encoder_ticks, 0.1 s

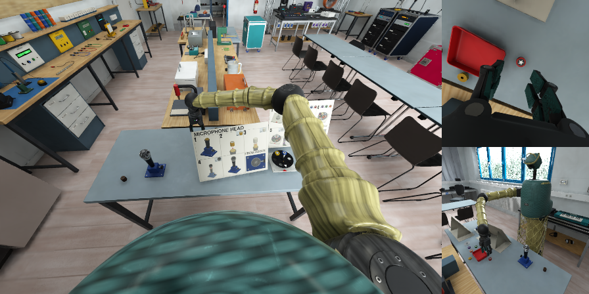R joints 89 18 73 76 93 73 -127, 855 14 967, 0 0 -100, -8 100 0, 55. Torso joints 808. Base. Head -10 50. Camera 126 -14 1652, 63 -11 -77, -17 -98 0
3060,2258,2881,2913,3106,2878,598,55,808,0,0,2048,1933,2617

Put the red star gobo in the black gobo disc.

3057,2255,2879,2910,3105,2875,615,55,808,0,0,2048,1934,2617
